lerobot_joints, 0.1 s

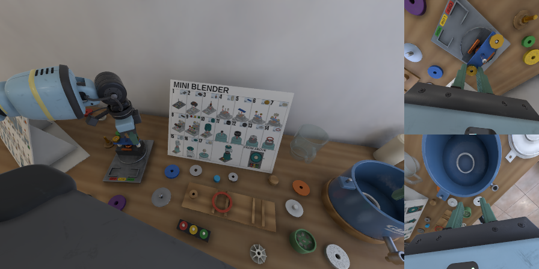R joints 124 65 -90 112 -86 94 77, 463 -336 215, 0 1 -100, -50 -87 -1, 38. L joints 117 73 -100 109 -94 80 -10, 454 403 110, 0 0 -100, 73 68 0, 24. Torso joints 392. Base. Head 22 48. Camera 193 29 553, 62 25 -74, 37 -93 0
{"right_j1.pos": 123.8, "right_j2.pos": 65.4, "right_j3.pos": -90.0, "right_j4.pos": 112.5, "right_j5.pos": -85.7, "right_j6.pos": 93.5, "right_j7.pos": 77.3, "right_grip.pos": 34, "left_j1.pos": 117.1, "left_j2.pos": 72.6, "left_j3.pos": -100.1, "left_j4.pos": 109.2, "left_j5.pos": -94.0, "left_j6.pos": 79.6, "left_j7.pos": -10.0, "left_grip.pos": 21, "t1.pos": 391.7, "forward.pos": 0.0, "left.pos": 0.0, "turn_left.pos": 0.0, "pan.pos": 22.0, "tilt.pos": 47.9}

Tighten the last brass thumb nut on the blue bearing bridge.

{"right_j1.pos": 123.8, "right_j2.pos": 65.4, "right_j3.pos": -90.0, "right_j4.pos": 112.5, "right_j5.pos": -85.7, "right_j6.pos": 93.5, "right_j7.pos": 77.4, "right_grip.pos": 34, "left_j1.pos": 118.0, "left_j2.pos": 72.6, "left_j3.pos": -101.4, "left_j4.pos": 109.1, "left_j5.pos": -93.7, "left_j6.pos": 79.2, "left_j7.pos": -36.7, "left_grip.pos": 15, "t1.pos": 392.2, "forward.pos": 0.0, "left.pos": 0.1, "turn_left.pos": 0.0, "pan.pos": 22.0, "tilt.pos": 47.9}
